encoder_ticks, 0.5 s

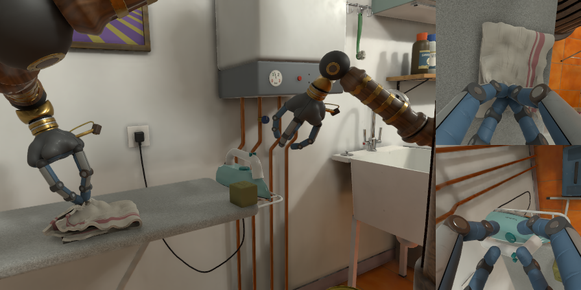R joints -86 -15 45 142 -9 -99 -82, 496 -41 1047, 59 11 -80, -47 85 -23, 45, tips 0 -32 179, 32 0 179, 0 32 178, -32 0 179. L joints 83 65 -92 78 84 -95 48, 528 608 958, -19 -32 -93, -59 -72 37, 2, tips 0 10 179, 13 0 179, 0 -12 178, -11 1 178. Torso joints 500. Camera -236 591 1181, 88 -44 -15, -45 -89 -4
1075,1875,2562,3663,1946,917,1110,45,0,-32,179,32,0,179,0,32,178,-32,0,179,2991,2787,1005,2937,3002,963,2595,2,0,10,179,13,0,179,0,-12,178,-11,1,178,500

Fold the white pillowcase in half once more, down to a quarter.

1075,1874,2561,3664,1946,917,1111,45,0,-32,179,32,0,179,0,32,179,-32,0,178,2816,2788,1056,2560,3097,884,2391,0,0,-21,156,-30,0,144,0,29,144,30,0,144,500
